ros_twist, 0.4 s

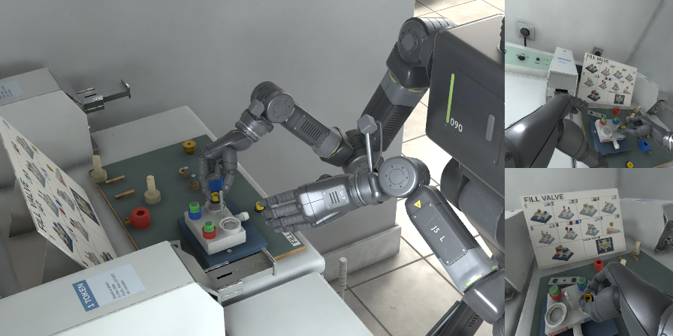R 491 -258 96, 36 53 -77, 82 -57 0, 2, tips 15 34 124, 16 57 125, 7 45 64, -10 42 57, -22 41 52. L 429 -43 215, 7 -82 -57, -100 -8 0, 96, tips 15 12 123, 21 -106 124, 4 -106 125, -13 -107 122, -28 -104 102. Base. Camera 1008 991 1141, -35 -73 -59, -89 46 -3

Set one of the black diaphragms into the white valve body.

right_twist: {linear: {x: 0.007, y: 0.000, z: -0.035}, angular: {x: 0.00, y: 0.00, z: 0.00}}
right_gripper: {position: 0.000}
right_thumb: {thumb_x: 0.000, thumb_y: 0.000, thumb_z: 0.000}
right_index: {index_x: 0.000, index_y: 0.000, index_z: 0.000}
right_middle: {middle_x: 0.000, middle_y: 0.000, middle_z: 0.000}
right_ring: {ring_x: 0.000, ring_y: 0.000, ring_z: 0.000}
right_little: {little_x: 0.000, little_y: 0.000, little_z: 0.000}
left_twist: {linear: {x: 0.000, y: 0.000, z: 0.000}, angular: {x: 0.00, y: 0.00, z: 0.00}}
left_gripper: {position: 0.096}
left_thumb: {thumb_x: 0.000, thumb_y: 0.000, thumb_z: 0.000}
left_index: {index_x: 0.000, index_y: 0.000, index_z: 0.000}
left_middle: {middle_x: 0.000, middle_y: 0.000, middle_z: 0.000}
left_ring: {ring_x: 0.000, ring_y: 0.000, ring_z: 0.000}
left_little: {little_x: 0.000, little_y: 0.000, little_z: 0.000}
cmd_vel: {linear: {x: 0.000, y: 0.000}, angular: {z: 0.000}}
